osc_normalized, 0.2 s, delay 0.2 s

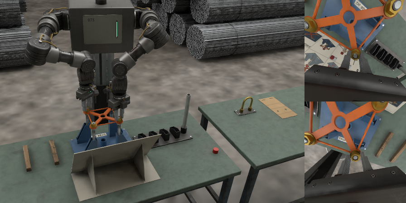R 384 -117 240, 0 -1 -100, 70 -71 1, 31. L 495 41 239, 0 0 -100, -54 84 0, 25. Base. Camera 1871 -169 1230, -81 23 -54, 23 97 7

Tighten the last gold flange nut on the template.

[0.003, 0.000, -0.001, 0.010, -0.010, 0.331, 0.38, 0.000, 0.000, 0.000, -0.001, -0.001, 0.345, 0.38, 0.000, 0.000, 0.000]
